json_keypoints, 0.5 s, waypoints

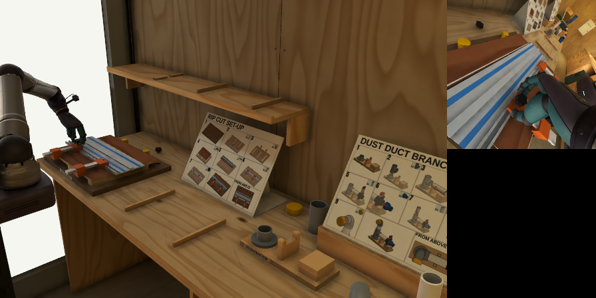R 439 391 97, 0 -1 -100, 24 -97 1, 41, tips 16 19 124, 24 76 126, 6 75 125, -9 41 63, -21 40 57. Base. Camera -327 -1466 811, 62 69 -37, 75 -67 -1
{"arm": {"points": [439.1, 391.3, 216.7, 431.8, 420.4, 96.5, 446.3, 360.8, 96.8], "thumb": [15.5, 19.1, 124.3], "index": [23.7, 75.5, 125.9], "middle": [5.9, 75.4, 125.3], "ring": [-9.5, 40.9, 62.9], "little": [-21.1, 40.0, 57.2]}, "base": [0.0, 0.0, 0.000]}

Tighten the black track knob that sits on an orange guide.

{"arm": {"points": [434.4, 390.6, 218.0, 402.6, 393.8, 98.0, 465.9, 386.2, 98.0], "thumb": [15.2, 17.6, 124.3], "index": [23.4, 76.5, 125.9], "middle": [5.9, 76.5, 125.3], "ring": [-10.5, 40.9, 64.9], "little": [-21.0, 39.3, 59.1]}, "base": [-0.1, -0.2, 0.000]}
